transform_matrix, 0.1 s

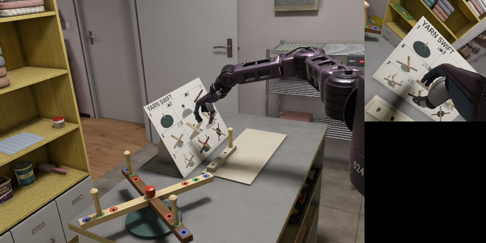R 284 -673 187, 1 -1 -100, 73 -68 1, 31, tips 12 17 104, 20 62 106, 5 61 105, -8 34 56, -18 33 50. Base. Camera 532 480 666, -13 -92 -38, -98 17 -7
matrix: 0.685 0.729 0.006 0.284 0.729 -0.685 -0.012 -0.673 -0.004 0.012 -1.000 0.187; gripper: 0.031; thumb: 0.012 0.017 0.104; index: 0.020 0.062 0.106; middle: 0.005 0.061 0.105; ring: -0.008 0.034 0.056; little: -0.018 0.033 0.050
base: 0.000 0.000 0.000

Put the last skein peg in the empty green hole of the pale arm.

matrix: 0.686 0.728 0.004 0.234 0.728 -0.686 -0.011 -0.698 -0.005 0.011 -1.000 0.179; gripper: 0.032; middle: 0.005 0.062 0.106; little: -0.018 0.033 0.049
